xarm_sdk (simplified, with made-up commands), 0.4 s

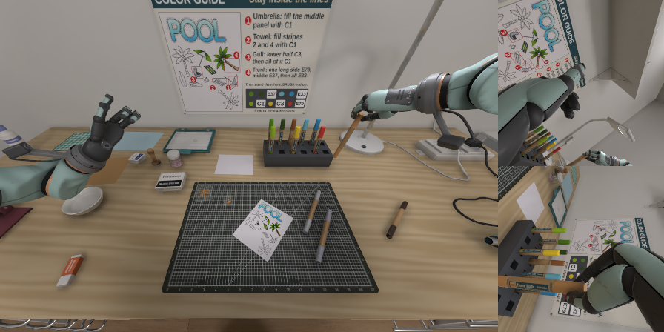R 654 -274 234, 65 -9 -75, 32 93 17, 0, tips 12 31 104, 13 51 105, 6 38 53. L 565 240 271, -23 -86 46, -97 18 -15, 0, tips 55 -80 67, 19 -57 83, 5 -59 87. Base. Head 0 23. Camera 275 0 431, 72 0 -69, 0 -100 0
right.set_servo_cartesian([653.6, -274.3, 234.3, 167.0, 39.5, 152.6])
right.set_gripper_position(4)
right.move_thumb(12.0, 31.5, 104.2)
right.move_index(13.0, 51.1, 105.2)
right.move_middle(5.9, 37.8, 52.6)
left.set_servo_cartesian([564.6, 239.5, 270.7, -18.3, -61.3, 95.5])
left.set_gripper_position(0)
left.move_thumb(54.5, -79.9, 66.7)
left.move_index(19.1, -57.5, 82.6)
left.move_middle(4.5, -59.5, 87.0)
base.move(0.0, 0.0, 0.0)
head.move(0.1, 22.9)

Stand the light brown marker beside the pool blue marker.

right.set_servo_cartesian([681.0, -276.4, 233.3, 170.0, 37.4, 154.5])
right.set_gripper_position(5)
right.move_thumb(14.0, 39.0, 101.7)
right.move_index(14.0, 45.2, 103.2)
right.move_middle(5.8, 37.9, 52.6)
left.set_servo_cartesian([564.5, 239.5, 270.7, -18.2, -61.3, 95.4])
left.move_thumb(54.3, -79.9, 66.8)
left.move_index(18.9, -58.1, 82.7)
left.move_middle(4.5, -59.8, 87.4)
base.move(0.1, 0.0, 0.0)
